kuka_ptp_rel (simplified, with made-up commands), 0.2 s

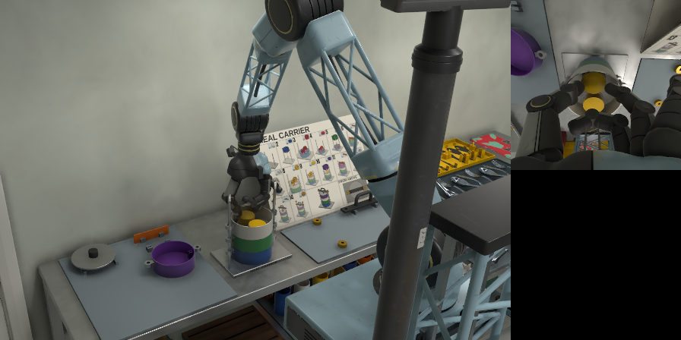R joints -19 33 -24 113 21 37 74, 658 -1 151, 0 -1 -100, -4 -100 1, 36, tips 0 -33 176, 30 123 158, 0 26 178, -30 -25 119. Torso joints 554. Base. Camera -506 774 972, 74 -50 -45, -56 -83 2

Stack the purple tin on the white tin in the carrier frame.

GRIP(35.7)
SET_thumb({thumb_x 0.0, thumb_y -1.9, thumb_z -0.4})
